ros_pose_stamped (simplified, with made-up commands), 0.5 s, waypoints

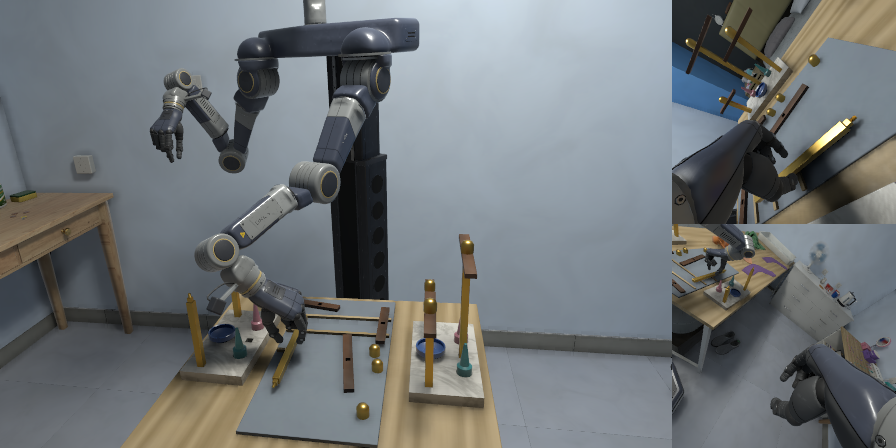R 331 -329 327, -1 -1 -100, 86 50 -1, 15, tips 15 26 124, 15 68 125, 6 43 74, -10 41 66, -21 39 59. L 500 328 49, -21 -13 -97, 53 -85 0, 15, tips 15 -26 124, 15 -68 126, 6 -43 74, -10 -41 66, -21 -40 59. Base. Camera 1044 996 605, -68 -65 -34, -67 74 -5
right_pose: {position: {x: 0.3311, y: -0.3288, z: 0.3268}, orientation: {x: -0.498, y: -0.867, z: 0.004, w: 0.001}}
right_gripper: {position: 0.0149}
right_thumb: {thumb_x: 0.0146, thumb_y: 0.0258, thumb_z: 0.1245}
right_index: {index_x: 0.0153, index_y: 0.0680, index_z: 0.1253}
right_middle: {middle_x: 0.0062, middle_y: 0.0432, middle_z: 0.0742}
right_ring: {ring_x: -0.0096, ring_y: 0.0405, ring_z: 0.0655}
right_little: {little_x: -0.0210, little_y: 0.0391, little_z: 0.0592}
left_pose: {position: {x: 0.5002, y: 0.3283, z: 0.0489}, orientation: {x: 0.953, y: 0.276, z: -0.119, w: 0.033}}
left_gripper: {position: 0.0146}
left_thumb: {thumb_x: 0.0151, thumb_y: -0.0261, thumb_z: 0.1244}
left_index: {index_x: 0.0149, index_y: -0.0680, index_z: 0.1258}
left_middle: {middle_x: 0.0063, middle_y: -0.0435, middle_z: 0.0740}
left_ring: {ring_x: -0.0097, ring_y: -0.0406, ring_z: 0.0656}
left_little: {little_x: -0.0212, little_y: -0.0396, little_z: 0.0594}
base: {forward: 0.0000, left: 0.0000, turn_left: 0.000}

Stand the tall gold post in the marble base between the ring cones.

right_pose: {position: {x: 0.3316, y: -0.3281, z: 0.3266}, orientation: {x: -0.497, y: -0.868, z: 0.003, w: 0.000}}
right_gripper: {position: 0.0144}
right_index: {index_x: 0.0145, index_y: 0.0685, index_z: 0.1252}
right_middle: {middle_x: 0.0061, middle_y: 0.0433, middle_z: 0.0745}
right_ring: {ring_x: -0.0097, ring_y: 0.0406, ring_z: 0.0650}
right_little: {little_x: -0.0215, little_y: 0.0391, little_z: 0.0586}
left_pose: {position: {x: 0.5008, y: 0.3286, z: 0.0274}, orientation: {x: 0.955, y: 0.272, z: -0.114, w: 0.030}}
left_gripper: {position: 0.0151}
left_thumb: {thumb_x: 0.0153, thumb_y: -0.0263, thumb_z: 0.1244}
left_index: {index_x: 0.0148, index_y: -0.0685, index_z: 0.1257}
left_middle: {middle_x: 0.0062, middle_y: -0.0436, middle_z: 0.0743}
left_ring: {ring_x: -0.0098, ring_y: -0.0406, ring_z: 0.0650}
left_little: {little_x: -0.0219, little_y: -0.0394, little_z: 0.0587}
base: {forward: -0.0001, left: -0.0004, turn_left: 0.000}
